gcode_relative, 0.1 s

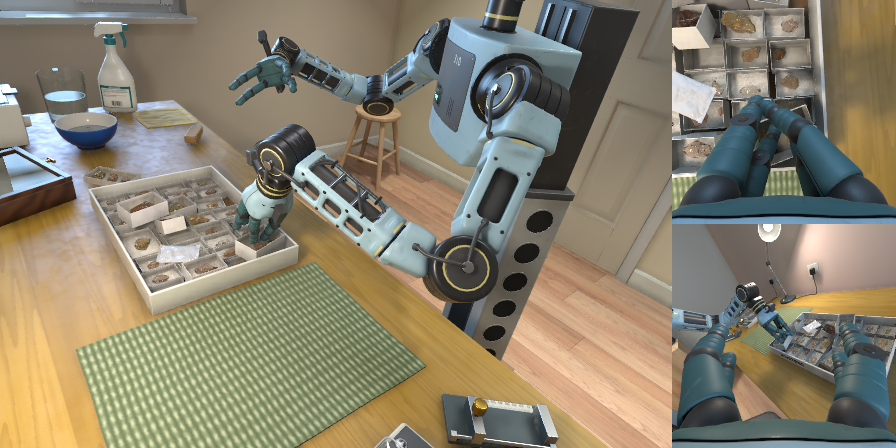R 500 -118 248, 15 98 -13, 92 -18 -36, 112, tips 19 -66 131, 19 66 131, -19 66 131, -19 -66 131. L 482 176 67, 24 -40 -88, -86 -52 0, 0, tips 19 -19 128, 19 -30 141, -19 -10 140, -19 11 140. Camera 409 887 531, -9 -84 -53, -99 4 10

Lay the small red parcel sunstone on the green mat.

T2 G91 G1 X0.1 Y-0.1 Z-1.0
T2 M100 (thumb) 0.0 -1.1 -1.5
T2 M100 (index) 0.0 5.2 -1.0
T2 M100 (ring) 0.0 2.1 0.1
